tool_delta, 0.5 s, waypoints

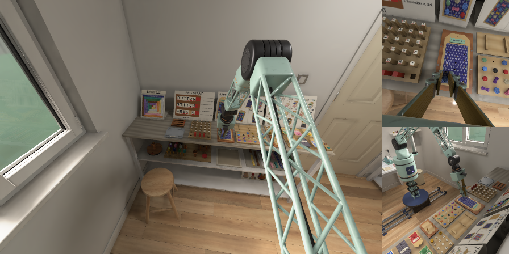R 262 772 949, 5 92 39, 99 0 -14, 20. Base. Camera 821, 0 59 81, 100 0 0

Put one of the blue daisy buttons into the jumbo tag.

R499500502500501500496 B500501500
